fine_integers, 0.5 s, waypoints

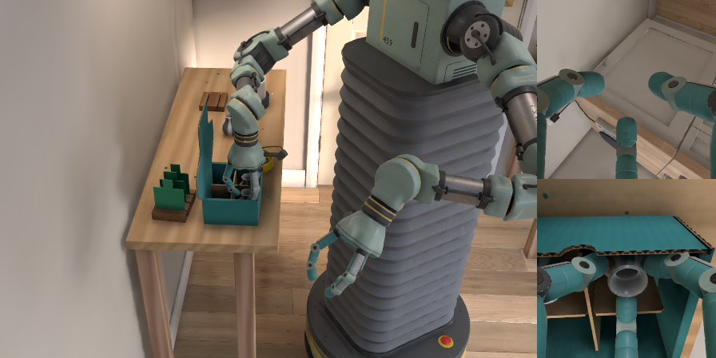R 480 -75 69, 4 5 -100, 87 49 6, 33, tips 0 -25 147, 21 12 146, -21 12 147. L 549 410 209, 68 9 -73, -73 -6 -69, 40, tips 0 28 146, 24 -14 146, -24 -14 146. Base. Camera 1021 1075 1042, -37 -71 -59, -89 46 0
48041,-7509,6939,15855,27003,964,3288,0,-2464,14665,2106,1242,14620,-2106,1200,14667,54890,41005,20928,-18473,16702,-6398,4000,0,2799,14638,2430,-1390,14623,-2432,-1390,14624,0,0,0

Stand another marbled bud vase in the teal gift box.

46217,-10400,11444,17404,25873,789,3960,0,-2768,14665,2406,1442,14620,-2410,1399,14668,54898,41023,20919,-18466,16699,-6392,4040,0,2795,14629,2465,-1398,14633,-2467,-1399,14635,0,-1,-1
